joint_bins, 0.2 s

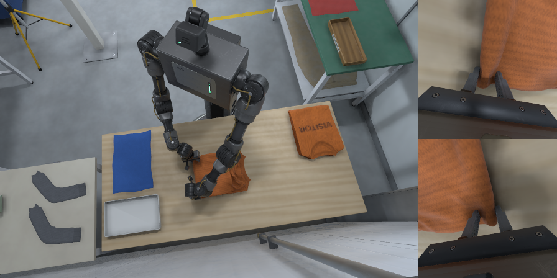R joints 16 -4 -44 66 -50 -67 57, 356 53 18, -3 19 -98, 58 -79 -17, 35. L joints 35 3 -27 38 -45 -73 -81, 523 188 18, -10 14 -98, -58 80 18, 35. Torso joints 914. Base. Camera 616 380 1590, -26 -19 -95, -47 88 -5

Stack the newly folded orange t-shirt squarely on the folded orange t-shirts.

128 128 126 128 130 128 128 77 127 129 129 130 126 127 129 75 128 128 128 128
